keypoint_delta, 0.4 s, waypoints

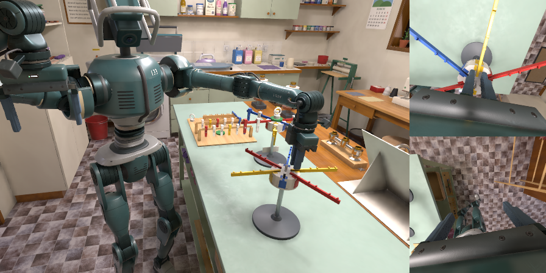R -342 221 512, 0 100 1, -93 0 -37, 110. L 306 424 690, -1 100 0, 12 0 -99, 15. Base. Camera 1511, 1 44 90, 100 -3 0

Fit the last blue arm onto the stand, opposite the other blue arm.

R500500500 L503468569506500493496500506 B500500500
